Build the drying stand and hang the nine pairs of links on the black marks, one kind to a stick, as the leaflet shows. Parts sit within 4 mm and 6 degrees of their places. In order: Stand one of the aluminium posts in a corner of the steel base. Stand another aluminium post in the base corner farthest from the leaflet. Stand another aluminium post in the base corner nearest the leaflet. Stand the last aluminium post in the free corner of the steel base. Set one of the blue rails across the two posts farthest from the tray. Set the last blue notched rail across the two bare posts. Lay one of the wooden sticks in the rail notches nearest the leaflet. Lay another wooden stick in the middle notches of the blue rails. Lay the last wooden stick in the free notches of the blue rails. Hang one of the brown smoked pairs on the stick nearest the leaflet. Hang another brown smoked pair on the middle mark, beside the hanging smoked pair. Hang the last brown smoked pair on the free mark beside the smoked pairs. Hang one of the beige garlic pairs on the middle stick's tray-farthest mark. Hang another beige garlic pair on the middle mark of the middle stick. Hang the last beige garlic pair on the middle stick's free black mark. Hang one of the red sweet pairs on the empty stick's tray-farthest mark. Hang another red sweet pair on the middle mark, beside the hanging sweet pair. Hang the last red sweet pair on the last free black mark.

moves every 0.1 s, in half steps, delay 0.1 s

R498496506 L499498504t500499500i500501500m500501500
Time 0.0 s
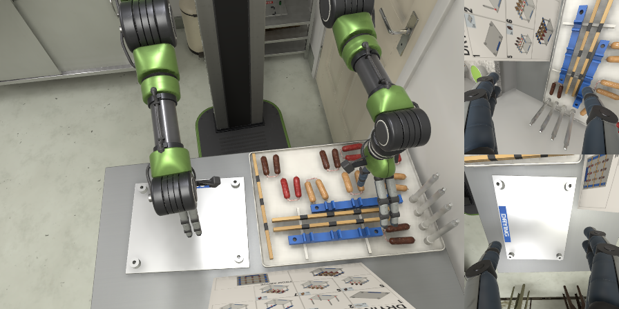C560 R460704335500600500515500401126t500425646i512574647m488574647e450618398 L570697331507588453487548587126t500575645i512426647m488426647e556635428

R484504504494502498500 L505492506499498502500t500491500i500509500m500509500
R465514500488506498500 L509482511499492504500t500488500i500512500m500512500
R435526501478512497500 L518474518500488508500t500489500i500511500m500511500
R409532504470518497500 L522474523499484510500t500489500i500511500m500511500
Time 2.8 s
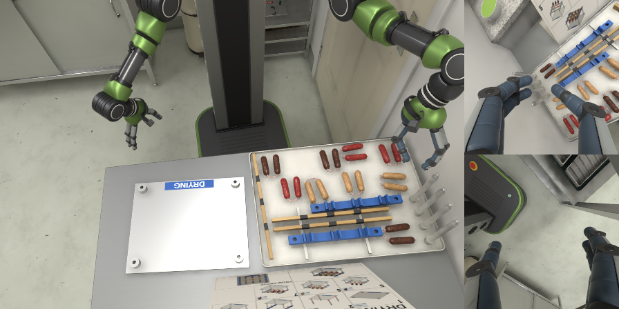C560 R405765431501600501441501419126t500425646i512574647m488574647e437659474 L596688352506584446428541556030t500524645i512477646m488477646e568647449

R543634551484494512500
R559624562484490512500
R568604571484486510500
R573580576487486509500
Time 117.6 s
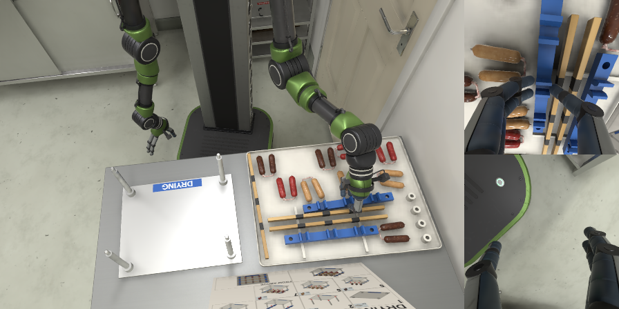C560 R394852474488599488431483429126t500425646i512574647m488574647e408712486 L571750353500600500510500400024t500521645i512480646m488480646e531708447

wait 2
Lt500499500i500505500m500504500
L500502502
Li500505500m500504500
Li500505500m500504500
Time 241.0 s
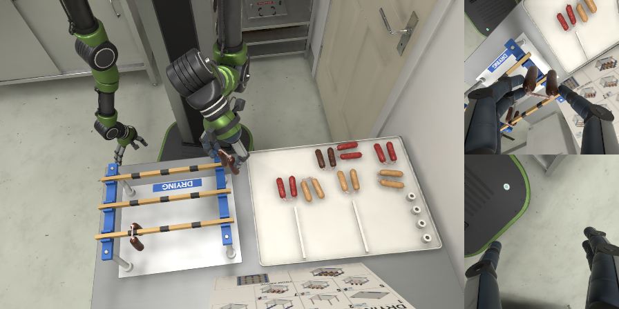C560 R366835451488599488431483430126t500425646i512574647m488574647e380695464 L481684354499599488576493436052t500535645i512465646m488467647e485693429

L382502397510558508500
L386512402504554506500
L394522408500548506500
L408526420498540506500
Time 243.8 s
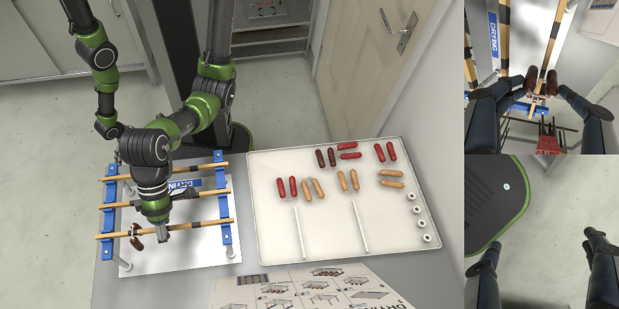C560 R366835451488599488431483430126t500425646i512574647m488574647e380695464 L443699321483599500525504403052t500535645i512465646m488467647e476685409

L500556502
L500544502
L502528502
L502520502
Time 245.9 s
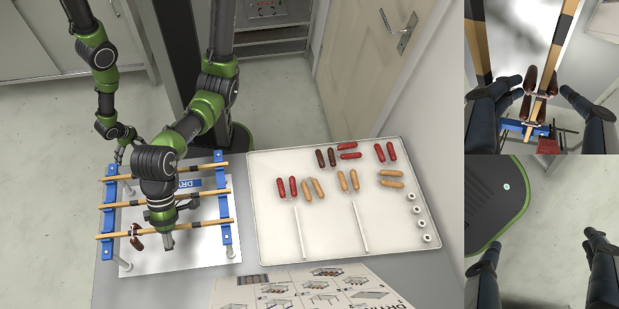C560 R366835451488599488431483430126t500425646i512574647m488574647e380695464 L443713321483598499525504403058t500538645i512462647m488464647e478688414

L502486502
L502464502
L510436506500496500500
L524414515500490500500
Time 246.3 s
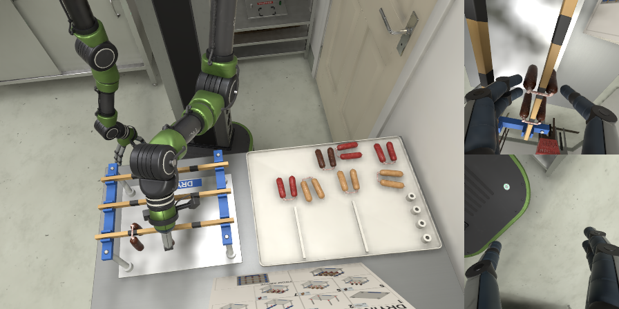C560 R366835451488599488431483430126t500425646i512574647m488574647e380695464 L443711321483598499525504403060t500539645i512462647m488463647e477688413

L553414533500480498500
L587436554500472498500
L614468574502466496500
L628496581502460496500
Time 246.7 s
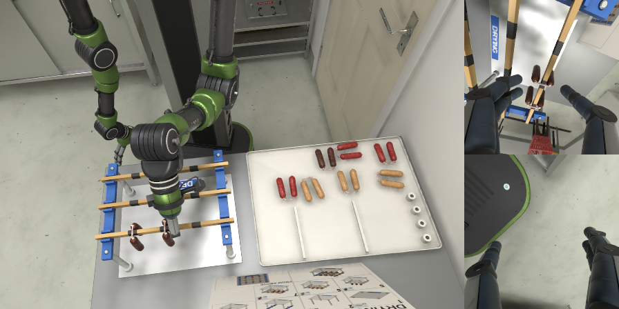C560 R366835451488599488431483430126t500425646i512574647m488574647e380695464 L451697325483599497534503406060t500539645i512462647m488463647e478688413

L632514583504456494500
L632528583504452494500
L630536581504450494500
L628542581504448494500
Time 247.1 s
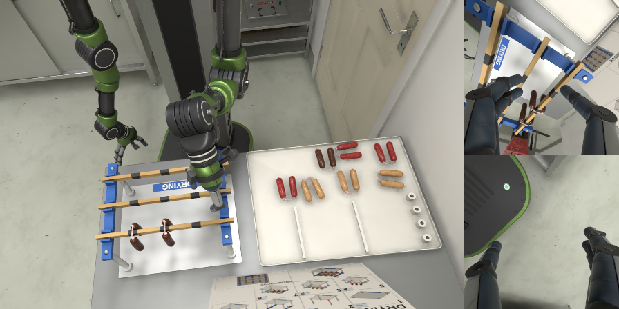C560 R366835451488599488430483430126t500425646i512574647m488574647e380695464 L473698339486599494556503417060t500539645i512462647m488463647e486692426

L628546581506446494500
L628550581506444494500
L628552581506442494500
L626554579506442494500
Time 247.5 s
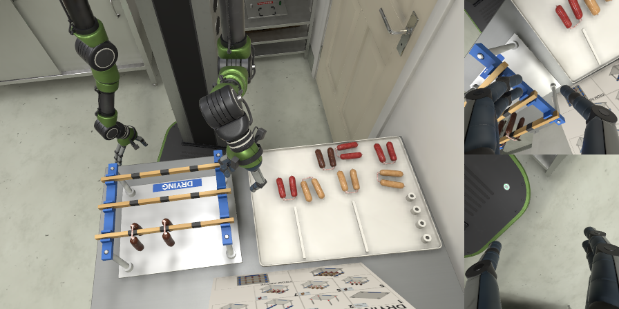C560 R366835451488599488431483430126t500425646i512574647m488574647e380695464 L495705352491599493579503439060t500539645i512462647m488463647e490694441

L626558579506444494500
L624560579508444494500
L624562577508446494500
L624564577506448496500
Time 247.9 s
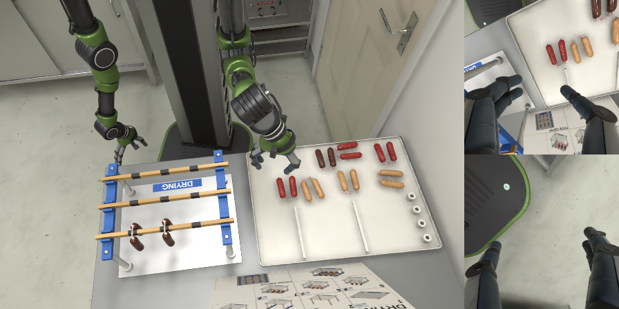C560 R366835451488599488431483430126t500425646i512574647m488574647e380695464 L516715366495600494595503469060t500539645i512462647m488463647e489694452

L622566575506450496500
L620568577506452496500
L616568573506456496500
L606566568506462498500
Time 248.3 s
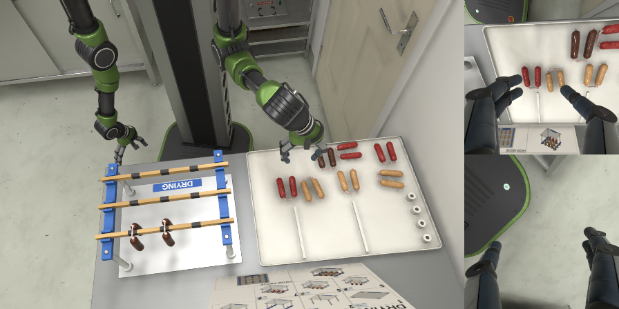C560 R366835451488599488431483430126t500425646i512574647m488574647e380695464 L535724377498600496600502495060t500539645i512462647m488462647e486694455

L591560558504470498500
L575554548504478498500
L559546537502484498500
L541538525502488498500
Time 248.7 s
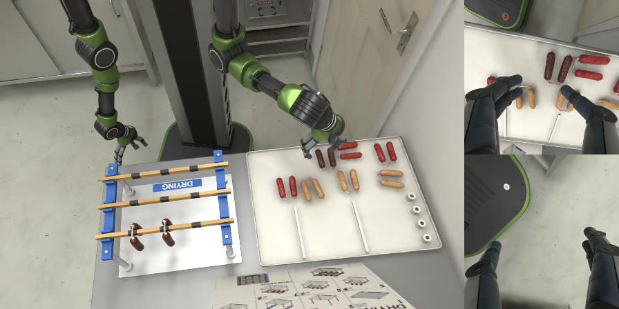C560 R366835451488599488431483430126t500425646i512574647m488574647e380695464 L554736389499600499598502518060t500539645i512462647m488462647e485694453

L524526515
hold
hold
hold
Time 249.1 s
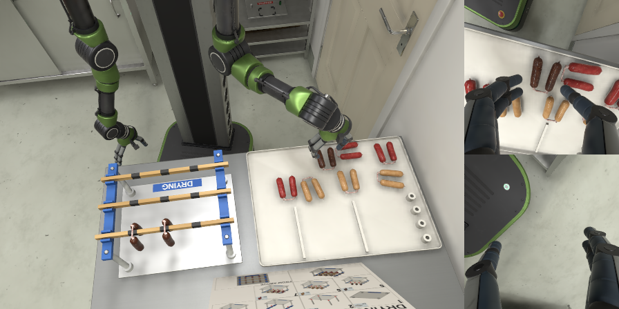C560 R366835451488599488431483430126t500425646i512574647m488574647e380695464 L559742392499600500597501523060t500539645i512462647m488462647e485694452

hold
L500500502
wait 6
L498500502
hold
hold
hold
L504512488500498500500
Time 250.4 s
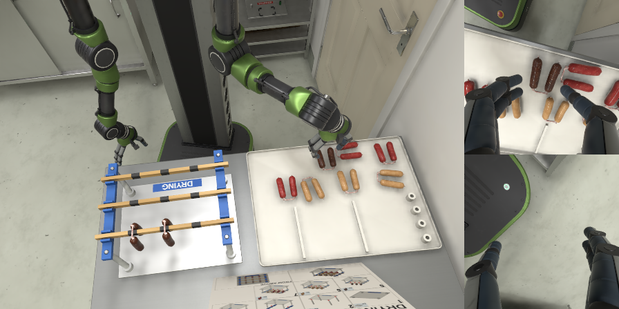C560 R366835451488599488431483430126t500425646i512574647m488574647e380695464 L559742392499600500597501523060t500539645i512462647m488462647e485694452

L507524476
L509538468
L509546470500498498500
L506546480
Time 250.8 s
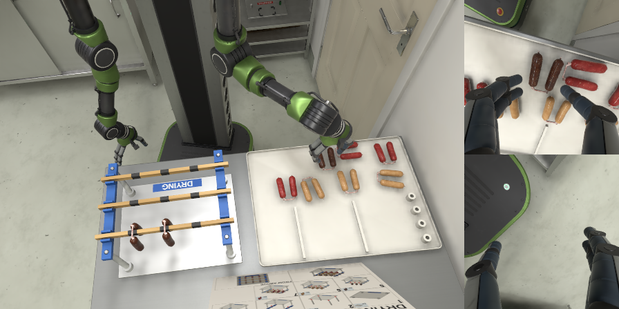C560 R366835451488599488431483430126t500425646i512574647m488574647e380695464 L560744390499600500597501524060t500539645i512462647m488462647e487694450

L504538490
L500530498
L500522502
hold
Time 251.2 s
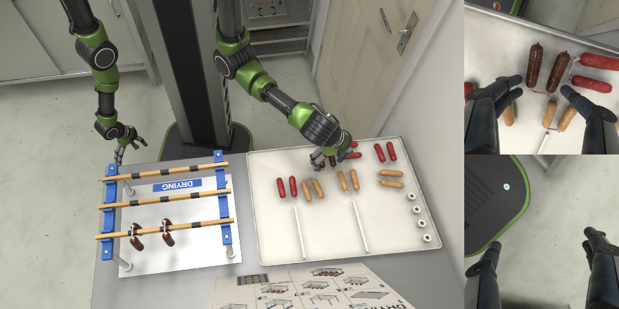C560 R366835451488599488431483430126t500425646i512574647m488574647e380695464 L561753386500600500597500525060t500539645i512462647m488462647e489695448

L500504502
hold
hold
Lt500495500i500505500m500505500
hold
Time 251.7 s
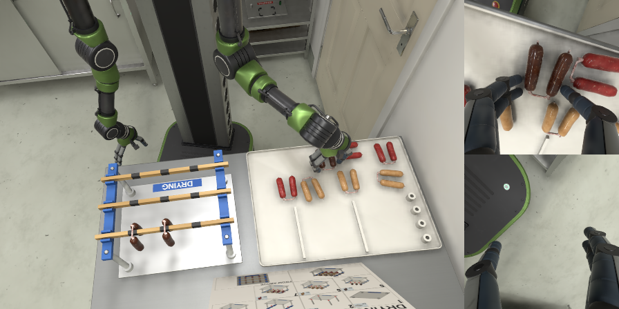C560 R366835451488599488431483430126t500425646i512574647m488574647e380695464 L561754386500600500597500525060t500539645i512462647m488463647e489695448

Li500505500m500505500
Lt500499500i500505500m500505500
Lt500499500i500501500m500501500
hold
L500474502
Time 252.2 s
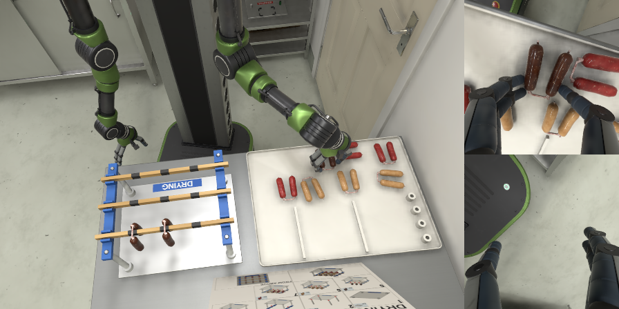C560 R366835451488599488431483430126t500425646i512574647m488574647e380695464 L561754386500600500597500525052t500536645i512465647m488469647e489695448

L500426502t500498500i500502500
L498382500500504500500
L492354496500508500500
L476352487500516500500
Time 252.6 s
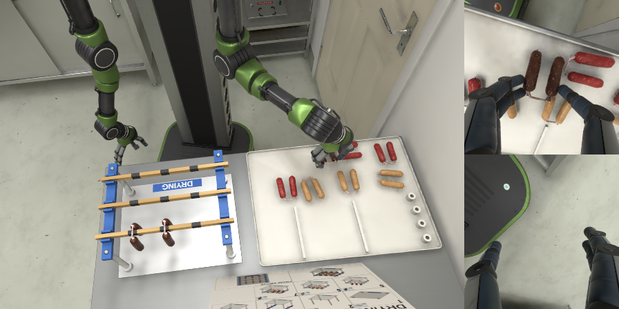C560 R366834451488599488431483430126t500425646i512574647m488574647e380695464 L561744386500600500597500524052t500535645i512465647m488468647e489695448

L451360471498526502500
L427376456498536502500
L407392442498544502500
L395406434498550502500
